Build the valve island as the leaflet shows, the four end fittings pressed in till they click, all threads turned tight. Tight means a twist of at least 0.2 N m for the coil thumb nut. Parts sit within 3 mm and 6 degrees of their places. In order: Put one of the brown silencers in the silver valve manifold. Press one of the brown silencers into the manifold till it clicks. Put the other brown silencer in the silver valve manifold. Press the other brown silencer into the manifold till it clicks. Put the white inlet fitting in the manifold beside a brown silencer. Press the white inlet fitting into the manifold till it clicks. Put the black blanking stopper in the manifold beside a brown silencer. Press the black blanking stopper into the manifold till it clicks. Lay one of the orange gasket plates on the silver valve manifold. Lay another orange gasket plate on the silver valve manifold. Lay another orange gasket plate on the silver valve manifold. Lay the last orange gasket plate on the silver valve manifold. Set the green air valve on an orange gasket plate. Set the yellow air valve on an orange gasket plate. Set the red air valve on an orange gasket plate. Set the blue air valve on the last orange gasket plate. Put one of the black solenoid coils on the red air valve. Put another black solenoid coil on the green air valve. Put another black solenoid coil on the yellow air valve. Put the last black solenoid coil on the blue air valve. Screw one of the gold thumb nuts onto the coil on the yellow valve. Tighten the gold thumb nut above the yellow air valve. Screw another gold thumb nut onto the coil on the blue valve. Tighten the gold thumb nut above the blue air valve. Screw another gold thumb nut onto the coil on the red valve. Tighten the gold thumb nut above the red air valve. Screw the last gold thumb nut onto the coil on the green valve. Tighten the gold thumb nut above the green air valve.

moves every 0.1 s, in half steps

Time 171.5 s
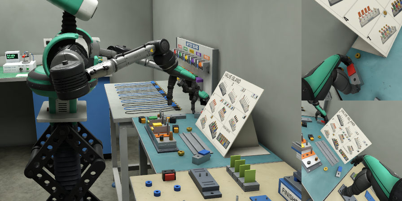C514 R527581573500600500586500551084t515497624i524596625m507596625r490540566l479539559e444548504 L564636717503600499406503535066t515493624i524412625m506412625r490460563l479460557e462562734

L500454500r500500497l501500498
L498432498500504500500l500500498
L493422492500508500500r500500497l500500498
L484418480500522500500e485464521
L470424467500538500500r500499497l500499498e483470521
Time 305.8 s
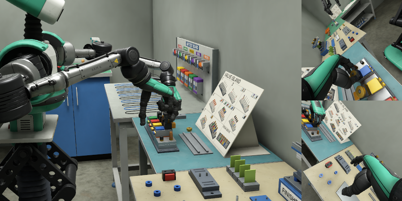C514 R504581516501600500587500550082t515498624i524595626m507595625r490540566l479539559e420547449 L516616626500600500488500599014t523468624i523438625m505441624r490460560l479460555e443552682

L497498497500588500500t491470486i497517493m501511495r500499497l500499498
L497498497500588500500
L495498497502588500500t486473488l500499498
L498498498502582498500t493474488i499513495r499499499
L504496499502554498500t493479490i499512496m500513494l500499499e533492442
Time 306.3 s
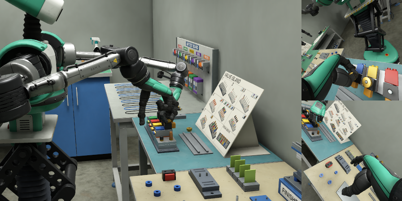C514 R504581516501600500587499550082t515498624i524595626m507595625r490540566l479539559e420547449 L514616626500600499559501581000t527457620i522445623m506441624r491459557l479459552e456554664

hold
Li498510496r500498499
Lt492481491i498512496m498513494
Lm498514494
L509498498t493485493i499510496m499511495
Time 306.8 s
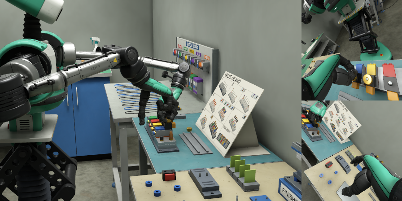C514 R503580516501600500587499550082t515498624i524595626m507595625r490540566l479539559e420546449 L514616626500600499572501570000t528451619i523445624m506443624r490457556l478458551e457553661

Lt492502500i500501498m500502498r500502503l500500502
Lt490518505i501490501m500491501r500501505l501503505
Lt489525505i501487501m500488501r500502506l501503507
Lt487528506m500488501
Lt485532507m500494501r500500502l500500504
